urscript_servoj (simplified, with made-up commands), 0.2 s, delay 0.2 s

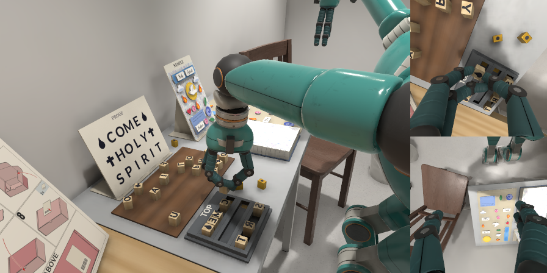R joints 154 90 -77 127 134 -104 -14, 327 -216 1044, 0 0 -100, 0 100 0, 126, tips 0 -75 146, 12 74 147, -12 74 147. L joints 144 116 -112 126 -83 81 -118, 404 396 846, 9 1 -100, -90 -42 -8, 0, tips 0 14 145, 12 -15 147, -12 9 131. Torso joints 328. Base. Camera 195 842 1223, 43 -77 -47, -88 -47 -4
right: servoj([2.6954, 1.5757, -1.3385, 2.2096, 2.3341, -1.8194, -0.2526])
right: rq_move(0)
right: set_thumb([0.000, -0.075, 0.146])
right: set_index([0.012, 0.074, 0.147])
right: set_middle([-0.012, 0.074, 0.147])
left: servoj([2.5091, 2.0289, -1.9476, 2.2065, -1.4523, 1.4186, -2.0638])
left: rq_move(255)
left: set_thumb([0.000, 0.014, 0.145])
left: set_index([0.012, -0.015, 0.147])
left: set_middle([-0.012, 0.009, 0.131])
set_torso([0.328])
set_base([0.000, 0.000, 0.0000])

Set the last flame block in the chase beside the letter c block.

left: servoj([2.5017, 2.0669, -1.9397, 2.2368, -1.4599, 1.4227, -2.0961])
left: rq_move(254)
left: set_thumb([0.000, 0.006, 0.142])
left: set_index([0.012, -0.009, 0.145])
left: set_middle([-0.012, 0.011, 0.130])
set_base([0.000, 0.000, 0.0001])
